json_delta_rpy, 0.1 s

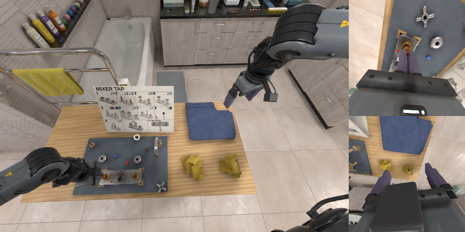R 421 -372 1204, 0 0 -100, 0 -100 0, 94. L 397 286 960, 0 0 -100, 99 -15 0, 7. Base. Camera 221 -23 1633, 45 -17 -87, -35 -94 0

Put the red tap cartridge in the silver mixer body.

{"left": {"position": {"x": -0.6, "y": -0.3, "z": -1.6}, "grip": 0.00}}
